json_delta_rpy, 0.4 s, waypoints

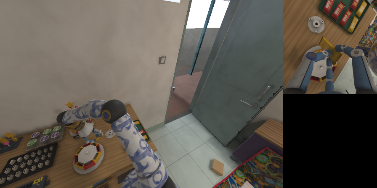R 522 180 155, -4 -40 -91, -100 0 4, 21, tips 0 -4 145, 24 11 146, -24 12 146. Base. Camera 34 107 772, 72 -42 -56, -50 -87 1

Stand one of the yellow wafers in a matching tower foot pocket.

{"arm": {"position": {"x": -5.3, "y": 102.4, "z": 23.2}, "rotation": {"roll": 11.2, "pitch": 8.2, "yaw": 31.7}, "grip": 0.05, "thumb": {"thumb_x": 0.0, "thumb_y": 0.2, "thumb_z": -0.1}, "index": {"index_x": -5.2, "index_y": -0.6, "index_z": -1.5}, "middle": {"middle_x": 5.2, "middle_y": -0.7, "middle_z": -1.6}}}
